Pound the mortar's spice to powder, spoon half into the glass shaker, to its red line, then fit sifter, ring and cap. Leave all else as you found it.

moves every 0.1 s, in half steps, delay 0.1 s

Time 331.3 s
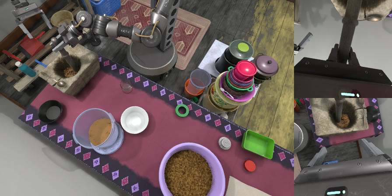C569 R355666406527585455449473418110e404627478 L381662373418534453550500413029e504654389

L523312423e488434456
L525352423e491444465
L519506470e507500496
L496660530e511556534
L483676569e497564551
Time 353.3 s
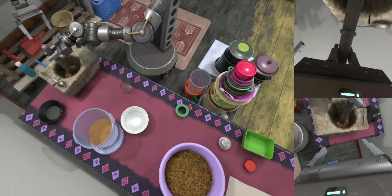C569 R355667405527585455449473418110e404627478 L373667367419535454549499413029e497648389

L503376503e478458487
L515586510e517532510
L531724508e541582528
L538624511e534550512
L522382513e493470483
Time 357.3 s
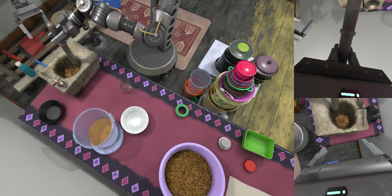C569 R355666406527585455449472418110e404627478 L391642375419535454549500413029e508642379

L446692483e469538539
L456598491e463520531
L481420507e465472499
L504296514e464442481
L507308512e468450488
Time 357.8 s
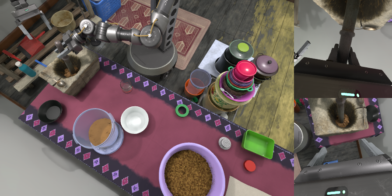C569 R354667405527585455449473418110e404627478 L382664372419536454549499413029e505646383

L506422513e480482501
L488586507e497518513
L472692495e494546531
L483684482e492544533
L514496467e508492490
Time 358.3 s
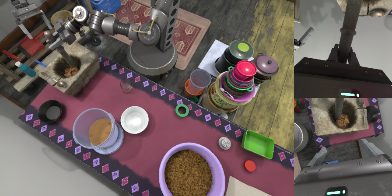C569 R355667406527585455449473418110e404627478 L380659373418535454549501413029e502644383

L545328459e521442453
L558302445e527436447
L554380448e528462466
L522542482e519516501
L477664523e488560540
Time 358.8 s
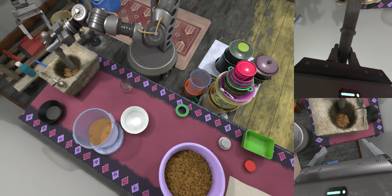C569 R355666405527585455449473418110e404627478 L387642362419535454549500413029e508638376

L456686553e462568560
L476510544e463508522
L503320520e468444482
L518296506e474436474
L519398507
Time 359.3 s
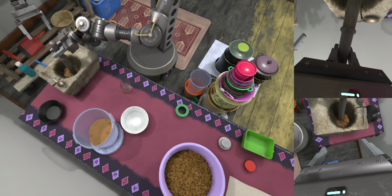C569 R354667405527585455449473418110e404627478 L381654368419535453550500413029e505642381

L501574518
L478692525e496558538
L475678513e482550542
L474462472e466474503
L477308436e455414473
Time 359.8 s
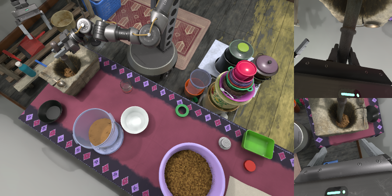C569 R355667405527585455449473418110e404627478 L379667370418534454549500413029e503647384

L477312423e455410473
L491470459e477476500
L508656521e507564533
L523682562e519586540
L526500557e510518506
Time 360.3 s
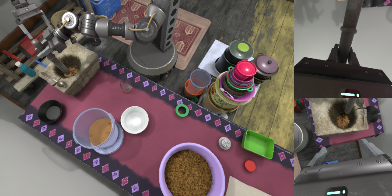C569 R355666405527585455449473418110e404627478 L375653359418535454550500413029e499639382

R507496511 L521308517e486442473
L517312495e482436472
L517466508e497492497
L513652524e516556523
L504714530e511576541
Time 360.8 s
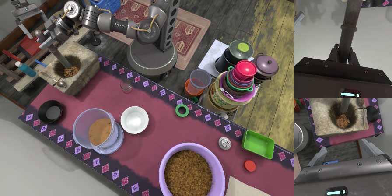C569 R355666406527585455449473418110e404627478 L379642366419535454549500413029e500638381

L470542520e464508526
L435330505e413426509
L420308496e402410512
L443426503e432456524
L509626510e506546523
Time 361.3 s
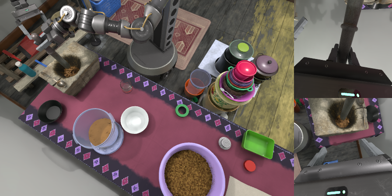C569 R355667405527585455449473418110e404627478 L369643368418535454549500413029e491636385

R507500502 L565698510e557586512
L569550504e552534484
L532332498e503450466
L505306497e477436475
L503430503e488476495
